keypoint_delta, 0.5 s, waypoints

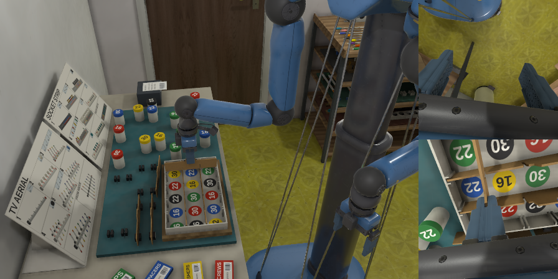R -97 929 1062, 0 100 0, 10 0 -99, 2. L 376 925 704, 0 100 0, 54 0 -84, 94. Base. Camera 1042, -2 62 78, 100 3 0

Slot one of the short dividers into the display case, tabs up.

R500510501501500495500500504 B500500500
